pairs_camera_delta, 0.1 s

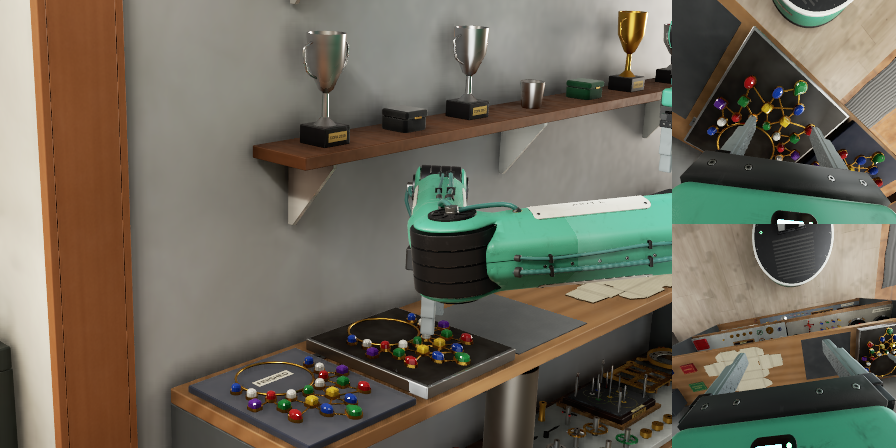R 579 -108 1738, -2 96 27, -71 18 -68, 110. L 153 146 1649, -3 96 28, -26 26 -93, 79. Camera 671, 2 -96 -27

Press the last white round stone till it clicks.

R: position x=+0 y=+0 z=+0 rotation rx=+0.0 ry=+0.0 rz=+0.1 | L: position x=+17 y=-24 z=-13 rotation rx=+0.0 ry=+0.0 rz=-0.1 grip=+31
